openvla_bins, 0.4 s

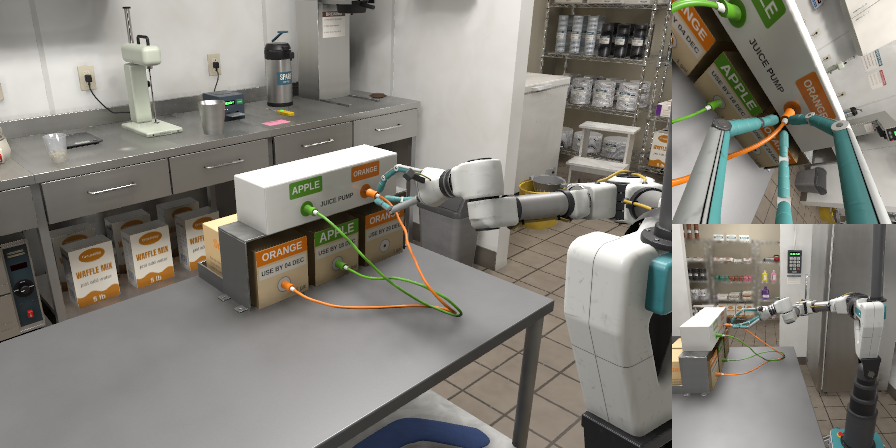R 110 -66 1394, -60 8 79, 53 -70 48, 19, tips 0 -16 200, 12 7 200, -14 8 200. Camera 667, -1 -93 -37

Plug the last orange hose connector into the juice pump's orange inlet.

126 127 129 128 128 128 7 128 134 128 124 126 128 132 126 128
